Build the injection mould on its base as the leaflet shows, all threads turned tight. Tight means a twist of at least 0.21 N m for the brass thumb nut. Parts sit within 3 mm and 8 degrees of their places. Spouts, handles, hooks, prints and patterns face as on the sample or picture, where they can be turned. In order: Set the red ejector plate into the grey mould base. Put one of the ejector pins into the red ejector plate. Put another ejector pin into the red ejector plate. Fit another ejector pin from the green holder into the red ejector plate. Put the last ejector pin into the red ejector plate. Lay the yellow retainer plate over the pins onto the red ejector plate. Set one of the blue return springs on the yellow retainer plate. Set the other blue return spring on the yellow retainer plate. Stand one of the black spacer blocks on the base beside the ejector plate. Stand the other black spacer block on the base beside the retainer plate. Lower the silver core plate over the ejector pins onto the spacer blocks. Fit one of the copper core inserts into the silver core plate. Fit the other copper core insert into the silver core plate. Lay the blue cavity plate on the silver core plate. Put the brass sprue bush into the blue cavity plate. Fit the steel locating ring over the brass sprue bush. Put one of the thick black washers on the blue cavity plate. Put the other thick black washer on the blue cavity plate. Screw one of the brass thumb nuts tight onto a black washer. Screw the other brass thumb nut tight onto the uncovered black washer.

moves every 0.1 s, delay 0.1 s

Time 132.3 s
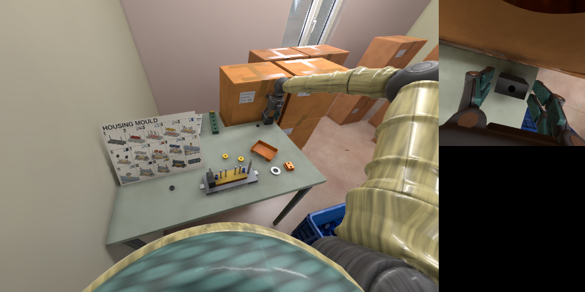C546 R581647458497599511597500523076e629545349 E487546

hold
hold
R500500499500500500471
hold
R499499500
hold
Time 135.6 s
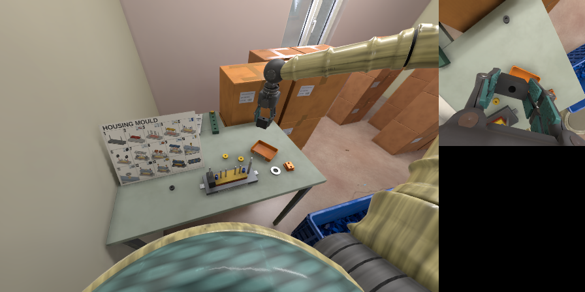C546 R551611401505600505579499439055e635512324 E487546

R483489454499517497500
R484491454501517498500e492476485
R484492453502518498500e492476484
R485493453501518498500e492479486
R487496455501517499500
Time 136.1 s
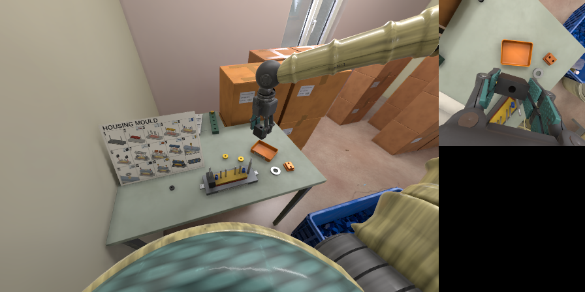C546 R543606378510599504558498418055e632502318 E487546

R489499458501516499500
R491503463501514500500
R493505469501512500500
R496506480500508500500
R498507488500505500500
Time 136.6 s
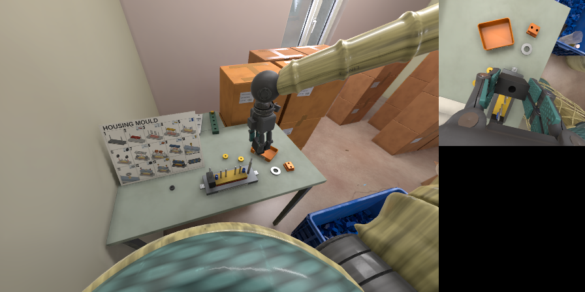C546 R537607356512599504531500405055e628493312 E487546

R498507495
R499504498
hold
hold
R499499500
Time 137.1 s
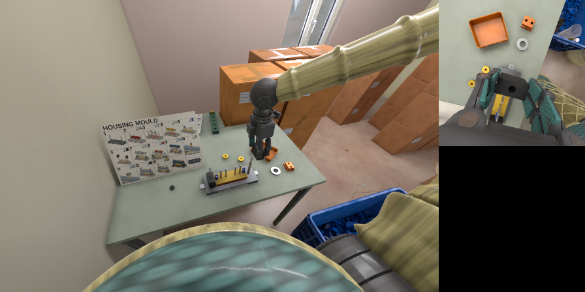C546 R537610354512599503528500404055e627493312 E487546

hold
hold
R500499500
R500500500
R500500501
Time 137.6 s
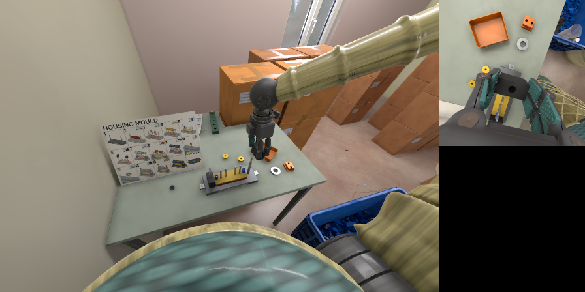C546 R537610354512599503528500404055e627493312 E487546

hold
hold
hold
R496500499
R493501498
R490503497500500501500
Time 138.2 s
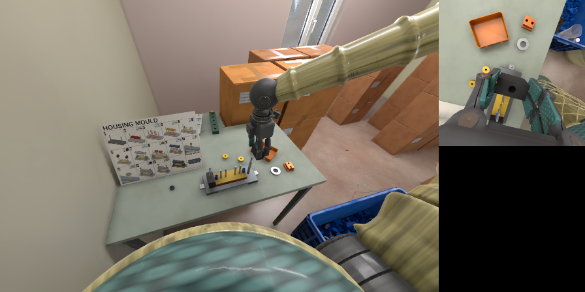C546 R536610354512599503528500404055e626493313 E487546

R489504497
R492507497
R494509498
R496510499
R498511499
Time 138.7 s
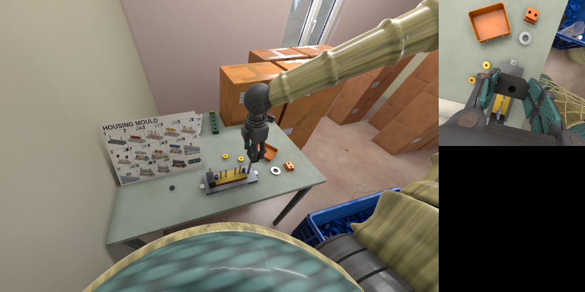C546 R532614353511599503528500404055e621492318 E487546

R500512499
R500511500
R500509500
R500507499
R500504499
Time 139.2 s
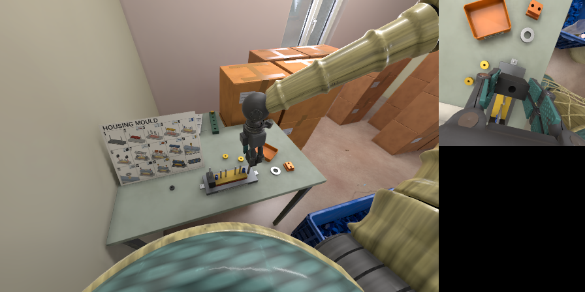C546 R532620353511599503528500404055e620494321 E487546

hold
R499500500
hold
hold
hold
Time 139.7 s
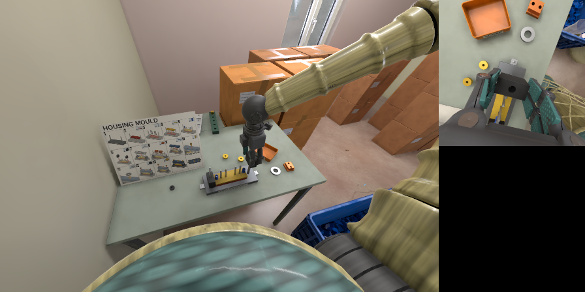C546 R532622352511599503528500404055e619494322 E487546

R500501500
R500504500
R499510500
R499514499
R500517499
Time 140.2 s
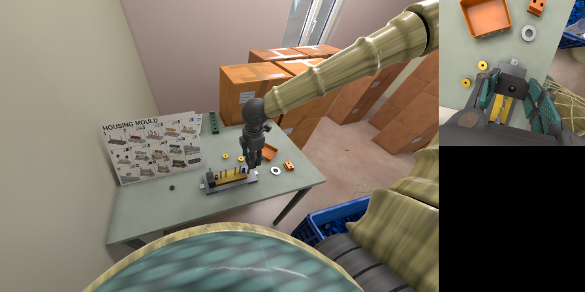C546 R532626352511599503528500404055e617495325 E487546

R500518500
R500519500
R499519500
R499519499
R500518499
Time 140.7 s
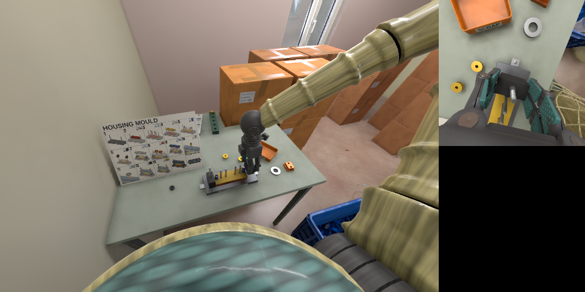C546 R532637352511599503528500404055e612499332 E487546

R500515500
R500512500
R499507499
R499503500
hold
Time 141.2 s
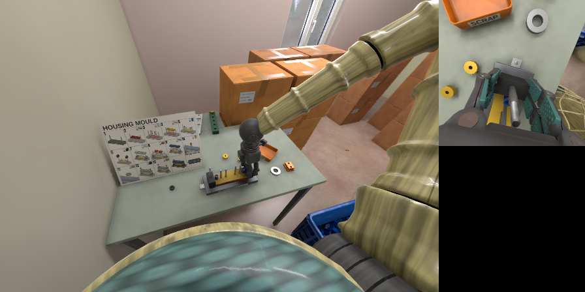C546 R532643352511599503528500404055e610501336 E487546

hold
R500500499500500500516
hold
hold
hold
